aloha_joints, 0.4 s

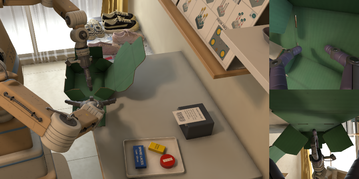R joints 66 56 -104 106 -10 15 -33, 369 -121 896, 17 86 -48, -97 23 5, 126, tips 0 -99 128, 0 100 131. L joints 84 11 -100 86 -52 0 67, 393 -11 881, 2 -46 -89, 11 88 -45, 48, tips 0 30 145, 0 -35 146. Torso joints 526. Base. Camera 137 -1188 1873, 29 71 -65, 93 -36 2
[1.458, 0.198, -1.744, 1.502, -0.900, 0.002, 1.169, 0.38, 0.000, 0.030, 0.145, 0.000, -0.035, 0.146, 1.154, 0.969, -1.807, 1.850, -0.177, 0.253, -0.571, 1.00, 0.000, -0.099, 0.128, 0.000, 0.100, 0.131, 0.526, 0.000, 0.000, 0.000]

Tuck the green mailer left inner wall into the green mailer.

[1.433, 0.202, -1.751, 1.489, -0.869, -0.002, 1.143, 0.53, 0.000, 0.049, 0.148, 0.000, -0.034, 0.146, 1.202, 0.905, -1.820, 1.900, -0.280, 0.061, -0.526, 1.00, 0.000, -0.101, 0.126, 0.000, 0.103, 0.129, 0.525, 0.000, 0.000, 0.000]
